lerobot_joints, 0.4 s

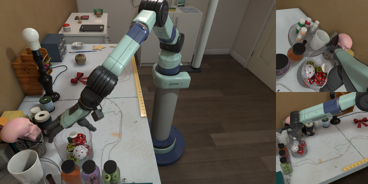R joints -54 54 2 55 -35 50 64, 503 580 871, -3 0 -100, 99 15 -3, 96, tips -4 -12 119, 21 131 107, 4 131 107, -12 131 105, -31 125 83. Camera 355 1004 1394, -11 -78 -61, -99 11 4
{"j1.pos": -54.3, "j2.pos": 53.8, "j3.pos": 2.1, "j4.pos": 55.2, "j5.pos": -34.7, "j6.pos": 50.4, "j7.pos": 64.1, "grip.pos": 100, "thumb_x.pos": -4.2, "thumb_y.pos": -11.9, "thumb_z.pos": 119.4, "index_x.pos": 21.2, "index_y.pos": 130.5, "index_z.pos": 106.5, "middle_x.pos": 3.9, "middle_y.pos": 131.4, "middle_z.pos": 107.2, "ring_x.pos": -12.4, "ring_y.pos": 130.6, "ring_z.pos": 104.7, "little_x.pos": -30.6, "little_y.pos": 124.7, "little_z.pos": 83.5}

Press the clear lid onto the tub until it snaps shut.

{"j1.pos": -53.4, "j2.pos": 54.6, "j3.pos": 2.9, "j4.pos": 53.9, "j5.pos": -33.9, "j6.pos": 51.0, "j7.pos": 62.9, "grip.pos": 100, "thumb_x.pos": -4.8, "thumb_y.pos": -9.3, "thumb_z.pos": 119.9, "index_x.pos": 21.0, "index_y.pos": 129.4, "index_z.pos": 107.4, "middle_x.pos": 4.0, "middle_y.pos": 129.7, "middle_z.pos": 108.6, "ring_x.pos": -12.4, "ring_y.pos": 130.7, "ring_z.pos": 104.6, "little_x.pos": -30.6, "little_y.pos": 124.8, "little_z.pos": 83.4}
